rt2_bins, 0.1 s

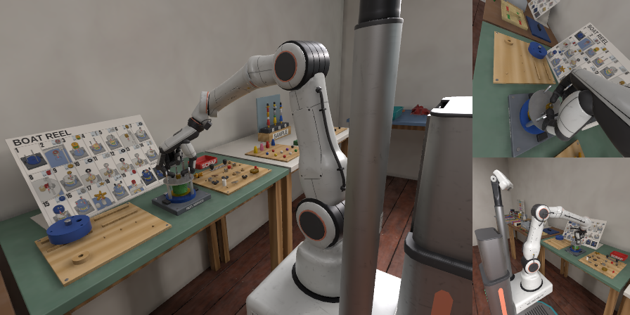R 611 42 88, 4 3 -100, 63 77 5, 8, tips 25 46 154, 26 86 157, 9 64 89, -14 61 79, -31 60 72. Base. Camera -160 533 426, 66 -69 -30, -74 -67 -8

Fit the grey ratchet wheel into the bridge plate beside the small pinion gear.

0 128 128 134 128 128 128 239 128 128 128 128 128 128 128 128 128 128 128 128 128 128 128 128 128 128
